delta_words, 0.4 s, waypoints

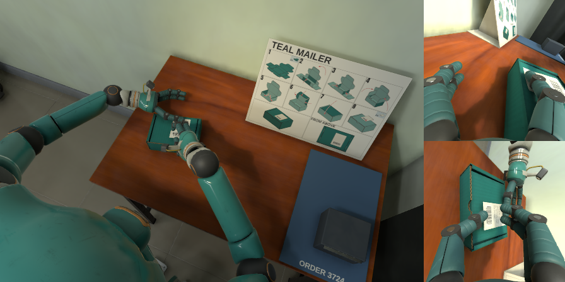R -123 794 441, -41 59 69, 9 -73 68, 21, tips 0 -20 145, 12 18 146, -12 18 147. L -122 842 581, 96 26 -3, 4 -26 -97, 110, tips 0 64 146, 12 -63 147, -12 -63 147. Base. Camera 1644, -1 89 46, 100 1 0

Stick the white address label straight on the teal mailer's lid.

R right 1 away 2 close 1t500500500i500500500m500500500 L left 2 down 7 away 1 tipaway 1 tipleft 1 close 15t500491502i500501500m500500500 B500500500
